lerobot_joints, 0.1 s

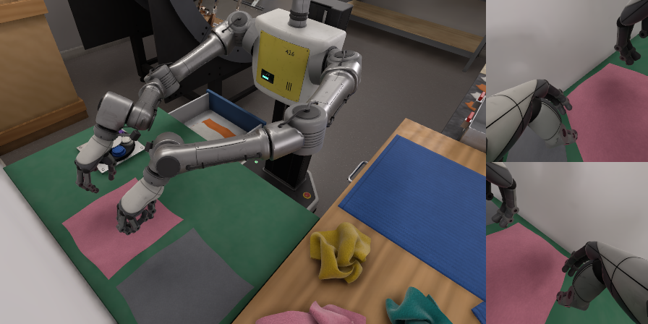R joints 65 24 -42 72 33 -79 45, 838 -107 904, 2 0 -100, 100 2 2, 40, tips 14 23 134, 26 79 135, 7 79 135, -11 43 71. L joints 88 35 -79 52 -107 55 -140, 839 86 904, 2 0 -100, -100 5 -2, 40, tips 14 -23 134, 26 -79 135, 7 -78 135, -11 -43 71. Torso joints 628. Base. Camera 1004 556 1593, -55 -43 -71, -66 75 6
{"right_j1.pos": 65.1, "right_j2.pos": 24.4, "right_j3.pos": -42.2, "right_j4.pos": 72.5, "right_j5.pos": 33.5, "right_j6.pos": -79.1, "right_j7.pos": 45.3, "right_grip.pos": 38, "right_thumb_x.pos": 14.0, "right_thumb_y.pos": 22.9, "right_thumb_z.pos": 134.0, "right_index_x.pos": 25.6, "right_index_y.pos": 78.7, "right_index_z.pos": 135.3, "right_middle_x.pos": 7.2, "right_middle_y.pos": 79.1, "right_middle_z.pos": 135.5, "right_ring_x.pos": -10.6, "right_ring_y.pos": 43.4, "right_ring_z.pos": 71.5, "left_j1.pos": 87.7, "left_j2.pos": 34.6, "left_j3.pos": -79.4, "left_j4.pos": 52.2, "left_j5.pos": -107.1, "left_j6.pos": 55.1, "left_j7.pos": -140.1, "left_grip.pos": 38, "left_thumb_x.pos": 14.0, "left_thumb_y.pos": -22.8, "left_thumb_z.pos": 134.0, "left_index_x.pos": 25.9, "left_index_y.pos": -78.8, "left_index_z.pos": 135.3, "left_middle_x.pos": 6.9, "left_middle_y.pos": -78.4, "left_middle_z.pos": 135.3, "left_ring_x.pos": -10.5, "left_ring_y.pos": -43.4, "left_ring_z.pos": 71.0, "t1.pos": 628.5, "forward.pos": 0.0, "left.pos": 0.0, "turn_left.pos": 0.0}

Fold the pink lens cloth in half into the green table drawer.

{"right_j1.pos": 65.0, "right_j2.pos": 24.5, "right_j3.pos": -42.1, "right_j4.pos": 72.8, "right_j5.pos": 33.4, "right_j6.pos": -79.2, "right_j7.pos": 45.4, "right_grip.pos": 39, "right_thumb_x.pos": 13.6, "right_thumb_y.pos": 22.3, "right_thumb_z.pos": 134.0, "right_index_x.pos": 25.5, "right_index_y.pos": 78.8, "right_index_z.pos": 135.3, "right_middle_x.pos": 7.2, "right_middle_y.pos": 79.2, "right_middle_z.pos": 135.4, "right_ring_x.pos": -10.7, "right_ring_y.pos": 43.9, "right_ring_z.pos": 70.9, "left_j1.pos": 87.8, "left_j2.pos": 34.7, "left_j3.pos": -79.5, "left_j4.pos": 52.5, "left_j5.pos": -107.3, "left_j6.pos": 55.1, "left_j7.pos": -139.8, "left_grip.pos": 39, "left_thumb_x.pos": 13.6, "left_thumb_y.pos": -22.4, "left_thumb_z.pos": 134.0, "left_index_x.pos": 25.9, "left_index_y.pos": -79.1, "left_index_z.pos": 135.2, "left_middle_x.pos": 6.9, "left_middle_y.pos": -78.5, "left_middle_z.pos": 135.3, "left_ring_x.pos": -10.6, "left_ring_y.pos": -43.4, "left_ring_z.pos": 71.1, "t1.pos": 628.5, "forward.pos": 9.4, "left.pos": 1.5, "turn_left.pos": 0.0}
